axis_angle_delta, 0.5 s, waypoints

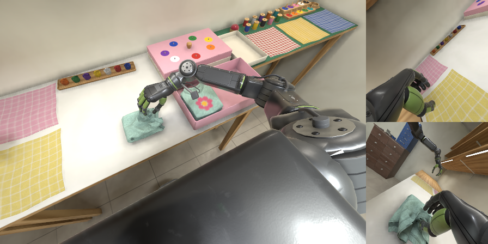R 438 -64 69, 0 46 -89, 1 89 46, 25, tips 15 27 124, 21 67 125, 4 67 126, -13 68 122, -28 70 109. L 472 452 170, 8 -3 -100, -96 25 -9, 35, tips 15 -21 124, 21 -72 126, 4 -72 126, -13 -72 122, -28 -74 110. Base. Head -27 60. Camera 81 -30 569, 44 -23 -87, -46 -89 0

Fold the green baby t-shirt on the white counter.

right position: 0.0 2.2 3.3; rotation: -1.00 0.01 0.00 11.3; gripper: 3.7; thumb: 0.0 -0.6 0.0; index: 0.0 0.6 0.0; middle: 0.0 0.6 0.0; ring: 0.0 0.6 0.0; little: 0.0 0.6 0.0
left position: 0.0 0.0 0.0; gripper: 3.5; thumb: 0.0 0.0 0.0; index: 0.0 0.0 0.0; middle: 0.0 0.0 0.0; ring: 0.0 0.0 0.0; little: 0.0 0.0 0.0
base: 0.0 0.0 0.0
